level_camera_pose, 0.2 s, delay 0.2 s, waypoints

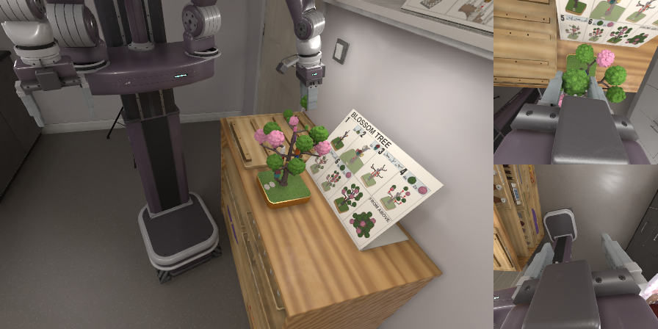R -396 315 519, 0 100 0, -87 0 -50, 94. L 222 362 755, 21 98 -1, 16 -4 -99, 49. Base. Camera 701, 4 65 76, 100 -6 0
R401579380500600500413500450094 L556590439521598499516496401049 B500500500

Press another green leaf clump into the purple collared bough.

L556590433521598499516495401039
